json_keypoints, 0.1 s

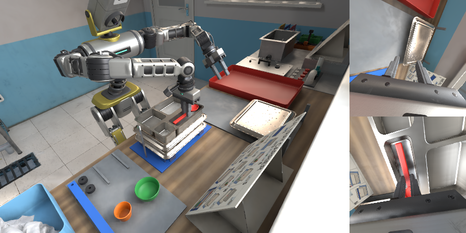R 489 36 958, 0 0 -100, -100 -2 0, 13. L 471 345 1009, 64 2 -77, 77 2 64, 44. Base. Camera 935 -453 1448, -58 54 -61, 72 69 -7
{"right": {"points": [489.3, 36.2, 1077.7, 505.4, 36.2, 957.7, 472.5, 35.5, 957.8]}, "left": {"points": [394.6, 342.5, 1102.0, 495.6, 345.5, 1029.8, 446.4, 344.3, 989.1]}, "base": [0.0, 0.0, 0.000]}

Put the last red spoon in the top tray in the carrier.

{"right": {"points": [489.1, 36.1, 1057.7, 499.0, 36.1, 937.7, 479.0, 35.7, 937.7]}, "base": [-0.1, 0.0, 0.000]}
